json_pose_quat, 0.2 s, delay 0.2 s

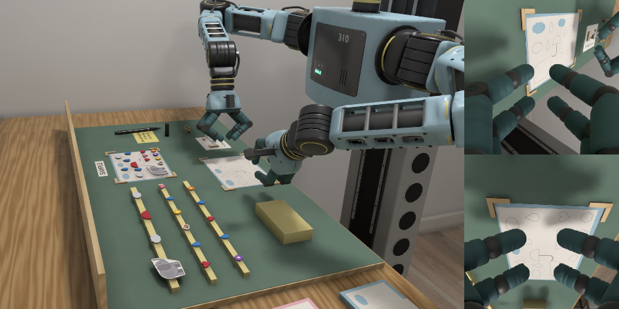R 344 -95 59, 0 25 -97, -100 -5 -1, 23, tips 19 -20 110, 19 20 110, -19 19 109, -19 -19 109. L 335 116 84, -1 -78 -63, -1 -63 78, 13, tips 19 15 131, 19 -15 131, -19 -15 131, -19 14 131. Base. Camera 737 875 451, -36 -85 -37, -93 37 5
{"right": {"position": [0.344, -0.095, 0.059], "rotation": [0.092, -0.721, 0.682, 0.086], "gripper": 0.023, "thumb": [0.019, -0.020, 0.110], "index": [0.019, 0.020, 0.110], "middle": [-0.019, 0.019, 0.109], "ring": [-0.019, -0.019, 0.109]}, "left": {"position": [0.335, 0.116, 0.084], "rotation": [0.432, 0.902, -0.005, -0.003], "gripper": 0.013, "thumb": [0.019, 0.015, 0.131], "index": [0.019, -0.015, 0.131], "middle": [-0.019, -0.015, 0.131], "ring": [-0.019, 0.014, 0.131]}, "base": [0.000, 0.000, 0.000]}

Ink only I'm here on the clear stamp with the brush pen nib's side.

{"right": {"position": [0.406, -0.192, 0.070], "rotation": [0.070, -0.896, 0.436, 0.036], "gripper": 0.022, "thumb": [0.019, -0.019, 0.109], "index": [0.019, 0.019, 0.109], "middle": [-0.019, 0.018, 0.109]}, "left": {"position": [0.335, 0.115, 0.084], "gripper": 0.014}}
